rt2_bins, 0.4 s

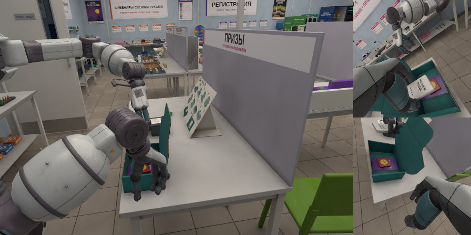R 673 -321 929, -19 -16 -97, 74 63 -25, 50, tips 21 23 153, 30 93 155, 6 93 155. L 679 43 986, 10 2 -100, -16 99 0, 52, tips 20 -20 153, 29 -93 154, 6 -93 155. Base. Camera 690 -870 1400, 14 91 -39, 99 -17 -3

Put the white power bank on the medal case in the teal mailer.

0 128 128 128 128 128 128 147 128 128 128 128 128 128 128 128 128 112 86 74 128 125 117 174 128 128 128 128 128 128 128 128 128 128 128 128
